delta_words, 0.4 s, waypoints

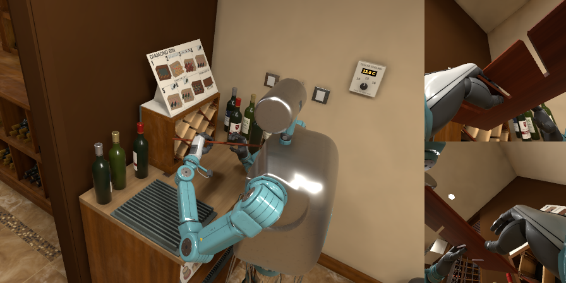R 170 795 1292, -67 -39 -64, 1 -86 51, 27, tips 15 26 124, 21 68 125, 4 68 125. L 63 728 1182, 54 27 80, 21 87 -44, 4, tips 14 -35 124, 19 -53 125, 3 -56 125. Base. Camera 1053, 5 52 85, 100 -10 0

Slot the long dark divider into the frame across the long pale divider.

R left 60 up 47 near 77 tipright 1 close 1t500500500m500499500 L up 1 tipaway 0 close 4t507481493i500514493m501505498 B500500500
